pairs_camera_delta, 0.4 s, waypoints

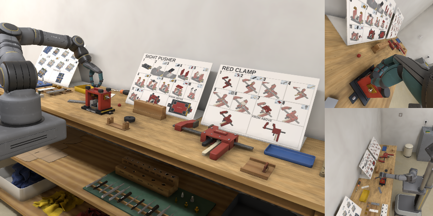R -332 -117 1381, -8 95 30, 93 18 -32, 16, tips 11 25 105, 20 54 105, 4 53 105. Base. Camera 422, 7 -96 -28

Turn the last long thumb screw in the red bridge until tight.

position x=+1 y=-1 z=+0 rotation rx=-4.5 ry=+48.6 rz=+14.3 grip=-14 thumb thumb_x=+3 thumb_y=+20 thumb_z=-7 index index_x=-2 index_y=-11 index_z=-4 middle middle_x=+1 middle_y=-9 middle_z=-4 | base forward=+0 left=+1 turn_left=+0.0
